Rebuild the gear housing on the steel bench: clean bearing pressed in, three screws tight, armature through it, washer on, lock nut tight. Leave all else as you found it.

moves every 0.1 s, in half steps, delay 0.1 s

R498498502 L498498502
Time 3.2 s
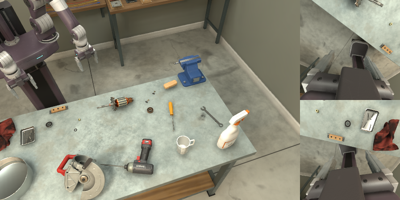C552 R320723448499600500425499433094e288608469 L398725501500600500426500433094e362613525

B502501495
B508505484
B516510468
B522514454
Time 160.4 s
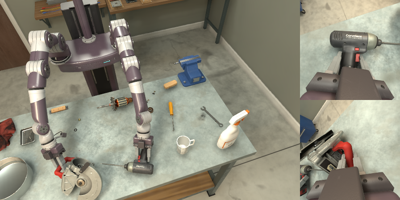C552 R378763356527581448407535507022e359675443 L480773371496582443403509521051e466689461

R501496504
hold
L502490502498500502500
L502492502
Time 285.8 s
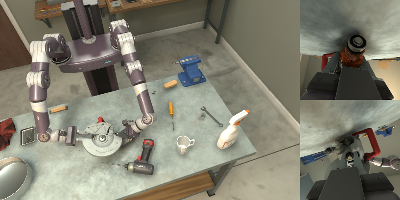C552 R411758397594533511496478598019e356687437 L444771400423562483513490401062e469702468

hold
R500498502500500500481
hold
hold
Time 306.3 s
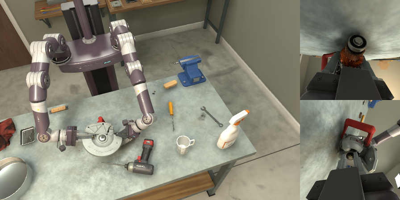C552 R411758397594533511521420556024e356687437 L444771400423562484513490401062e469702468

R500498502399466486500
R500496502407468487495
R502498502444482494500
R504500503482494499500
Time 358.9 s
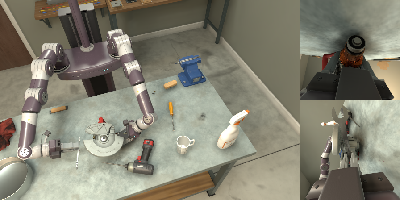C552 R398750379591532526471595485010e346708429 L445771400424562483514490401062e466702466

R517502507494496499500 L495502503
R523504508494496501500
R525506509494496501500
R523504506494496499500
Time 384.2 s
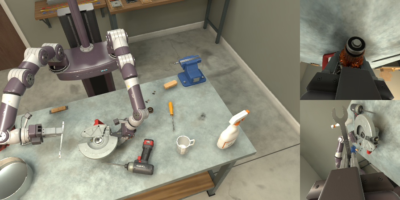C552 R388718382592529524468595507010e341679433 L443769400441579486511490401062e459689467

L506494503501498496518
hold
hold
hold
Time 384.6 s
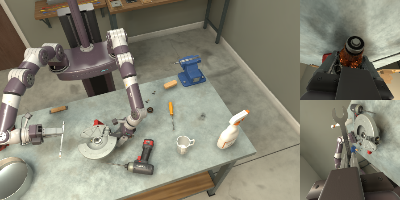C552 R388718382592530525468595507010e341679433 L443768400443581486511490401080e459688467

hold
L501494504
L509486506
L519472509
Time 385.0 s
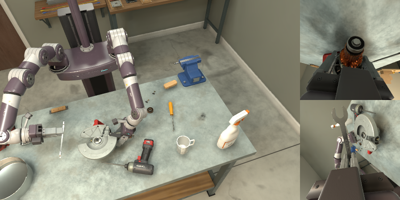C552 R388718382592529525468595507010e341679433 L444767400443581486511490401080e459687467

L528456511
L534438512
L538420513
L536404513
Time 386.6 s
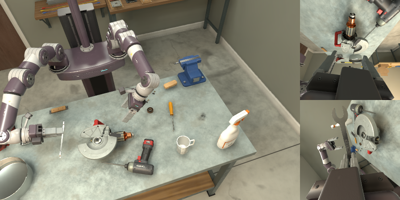C552 R388718382592530524468595507010e341679433 L459716404443581486511490401080e465663476

R499480504e500492500 L500480502e503490496
R499464504e500478500 L499464504e503476496
R501456504e500470500 L499458504e500472498
R501464504e500474498 L501466504e503476496
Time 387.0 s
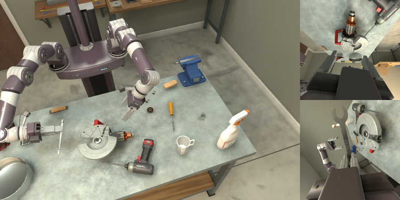C552 R388711382592530524468594507010e341674434 L459709404443581486511490401080e464658476

R501468504e501476496 L501470504e503476496
R500470502e500478498 L500472502e501476496
R500472502e500478498 L500472502e503476496
R499482504e499482496 L499482504e503480496
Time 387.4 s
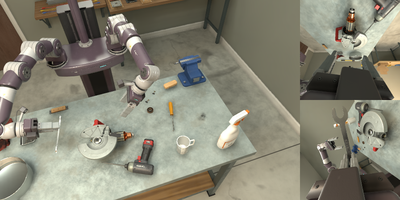C552 R388705382592530524468595507010e341668434 L459703404443581486510490401080e465651476

hold
hold
hold
hold
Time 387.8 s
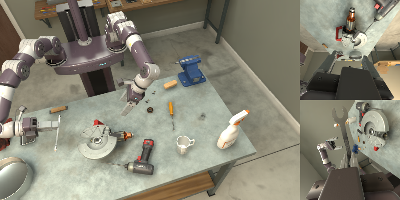C552 R388704382592529524468595507010e341666433 L459703404443581486510490401080e465650476

hold
B500502500
B500507500
B500513500
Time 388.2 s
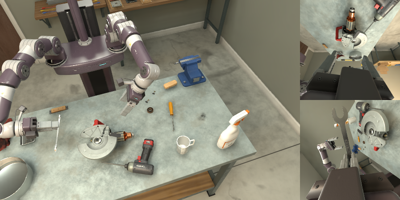C552 R388704382592529524468595507010e342666434 L459703404443581486510490401080e465650476

B500519500
B500524500
B499530501
B499535501
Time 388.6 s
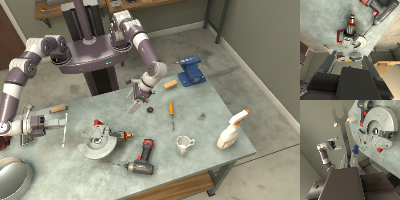C552 R399704386592529525468595507010e352666437 L470703408443581486511490401080e476650479

L501498504 B500540500
R503498505 B500544500
B499549501
B499553501
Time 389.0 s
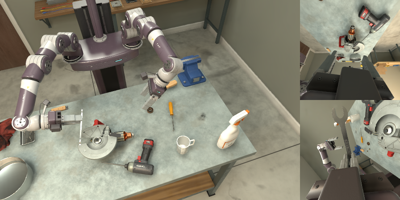C552 R418705392592529525468595507010e371666443 L488703413443581486511490401080e494650485

B500558501
B500561501
B499564501
B499566500
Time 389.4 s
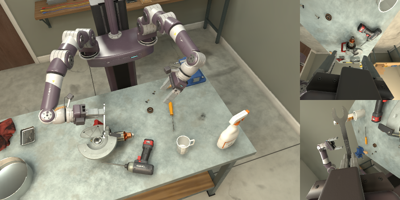C552 R444705400592529525468595507010e397666451 L514703422443581485511490401080e520650494

B499568500
B499570501
B499571501
B499572501
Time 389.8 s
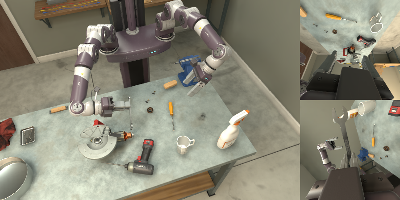C552 R469705409592529525468595506010e419666458 L540703431443581485511490401080e542650501

B499572501
B499573501
B499572501
B499572501
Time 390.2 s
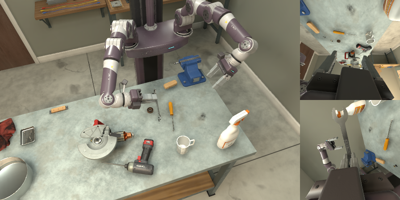C552 R500705419592530525468595506010e449666468 L571703441443581485511490401080e572650512

B500569501
B500567501
B499565501
B499562501
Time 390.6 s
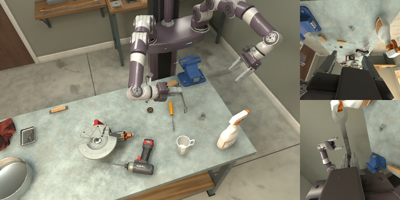C552 R530705429592530526468594506010e479666478 L600703451443581485512490401080e602650522

B499558500
B499555500
B499552501
B500547501
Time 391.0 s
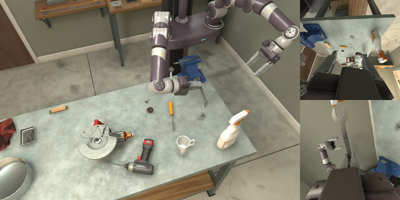C552 R557704438592530526468594506010e509666488 L627703461443581485512490401080e632650532

B500543501
B500537500
B500532500
B499527500
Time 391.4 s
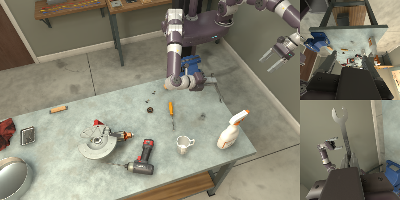C552 R572704443592530526468594506010e522666493 L643703466443581485512490401080e645650537

B499522500
B500516500
B500511501
hold
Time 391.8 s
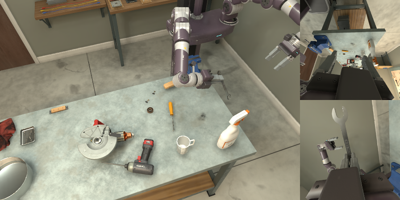C552 R581704446592530526468594506010e532666496 L651703469443581485512490401080e654650540

hold
hold
hold
hold
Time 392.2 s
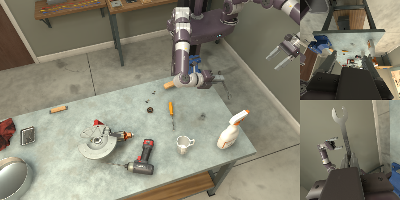C552 R581705446592529526468595506010e533666496 L651703469443581485512490401080e656650541

hold
hold
hold
hold
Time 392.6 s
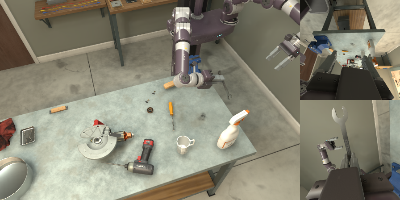C552 R581705446592530526468595506010e533666496 L651703469443581485512490401080e656650541

R501498494498508502500
R501498482495518503500
R500496465491530504500
R499492447486542508500
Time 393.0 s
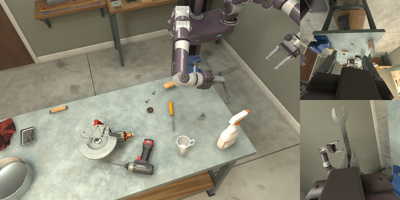C552 R581705442593531517467594507010e533664497 L651703469443581485512490401080e656650541

R492488432486554510500
R482486422486564510500
R467484421486568508500
R455482423491570506500
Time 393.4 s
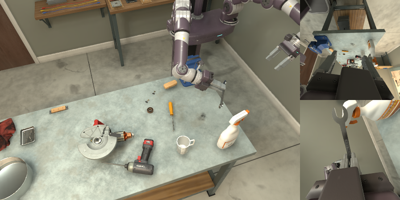C552 R578703426589537474465593512010e533654503 L651703469443581485512490401080e656650541

R446482427495572505500
R437486434498572502500
R431496445502572498500
R429504455509572497500
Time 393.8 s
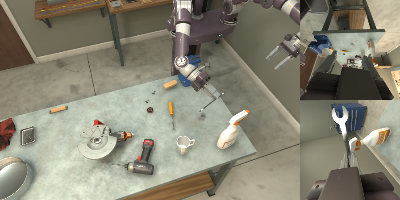C552 R565700411563537432473593526010e534645511 L651703469443581485512490401080e656650540

R433516468513570494500
R439530479516568491500
R449548491523564488500
R461564503529562485500
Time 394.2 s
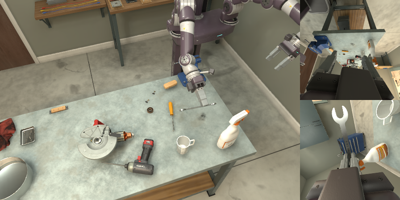C552 R550707404520546413501588547010e539645514 L651703469443581485512490401080e656650540

R479578516533558484500
R499592530536556480500e533588510 Le500502498
R517598540538550478500e534568492 Le500500498
R531602542543546477500e534548471
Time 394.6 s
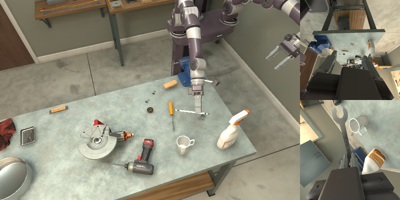C552 R548727409494567426536571561010e546660515 L651703469443581485512490401080e656650541

R548600547543540475500
R559598553543536475500
R571590557543532475500
R580582561543528475500
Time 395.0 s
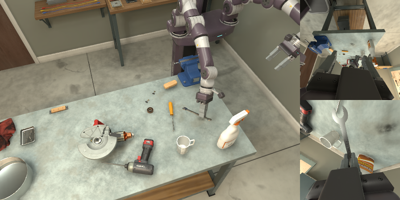C552 R559746418490587451563544564010e551666510 L651703469443581485512490401080e656650540

R585572558541524475500
R582564553539520475500
R571558545532516479500e526542468 Le501504496
R555554534523512484500e521536471
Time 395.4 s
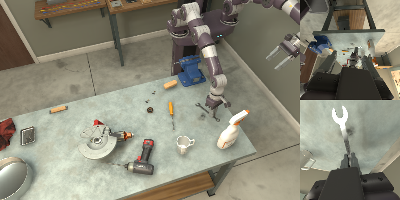C552 R577763430501598480580512559010e559676503 L651703469443581485512490401080e656649541

R531546522512506488500e512528480 Le501504496
R514538513505502493500e506524487
R503522505e504518491
R500512502500500500500e504510491 Le501506496
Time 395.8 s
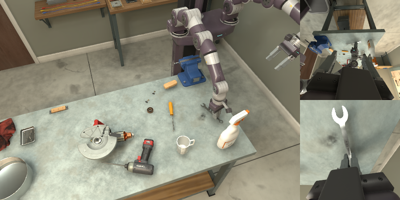C552 R584773434507599489583500556010e562682499 L651703469443581485512490401080e656649541

R498504502
R498500502
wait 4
R498496502
hold
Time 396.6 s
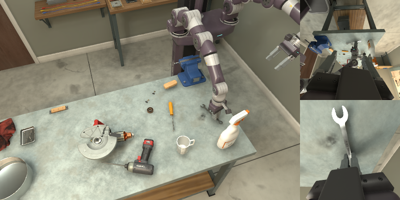C552 R584774433507599489583501556010e562683498 L651703469443581485512490401080e656649541

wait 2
R500500502
R500502502
R500502502
R500502502
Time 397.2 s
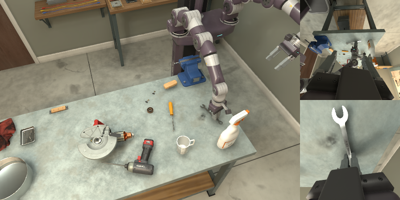C552 R584775433507599489583501556010e562683498 L651703469443581485512490401080e656649541

R498504502
R498504502
R499502504
R499502504
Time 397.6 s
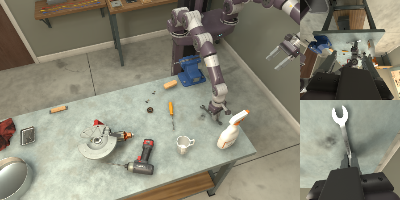C552 R583776433507599489583501556010e562684498 L651703469443581485512490401080e656649541

R499504504
R497504504
R500496502
R500496502
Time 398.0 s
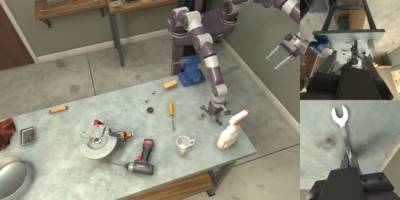C552 R583777433506599490583501556010e562685498 L651703469443581485512490401080e656649541

hold
hold
hold
hold
R500498502500500500518
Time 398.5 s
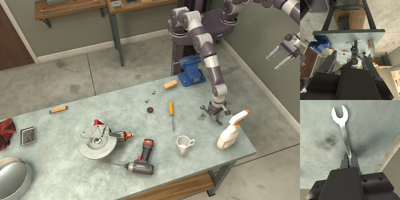C552 R584777433507599489583501556010e562685498 L651703469443581485512490401080e656649541

hold
hold
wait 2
R498496502
hold
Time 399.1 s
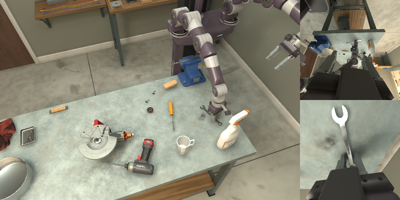C552 R584777433507599489583501556028e562685498 L651703469443581485512490401080e656649541

hold
R499498504
R499498504500500500506
R499492504
R497482506
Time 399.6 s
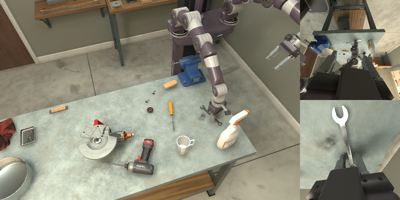C552 R583776433507599489583501556034e562685498 L651703469443581485512490401080e656649541

R496468513
R492452521
R488432530
R487418540500500500526
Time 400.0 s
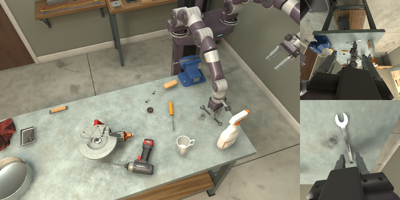C552 R582768436507599489583501556034e562677499 L651703469443581485512490401080e656649541

R483410548
R483408550
R484414546
R487430538
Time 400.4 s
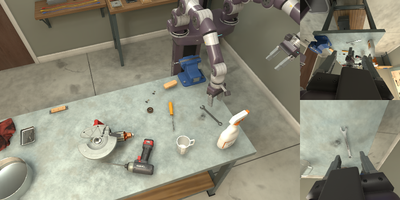C552 R579749446507599488583501556060e559657508 L651703469443581485512490401080e656649540

R489448528
R493466519
R496482511
hold
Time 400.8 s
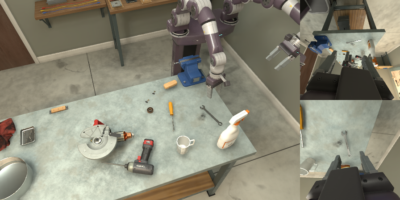C552 R578739451507599489583501556060e557646515 L651703469443581485512490401080e656649540

hold
hold
hold
hold
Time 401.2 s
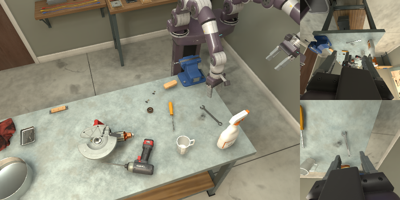C552 R578739451507599489583501556060e557646515 L651703469443581485512490401080e656649540

hold
hold
hold
hold
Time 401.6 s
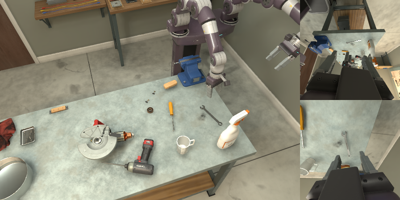C552 R578739451507599489583501556060e557646515 L651703469443581485512490401080e656649540

done
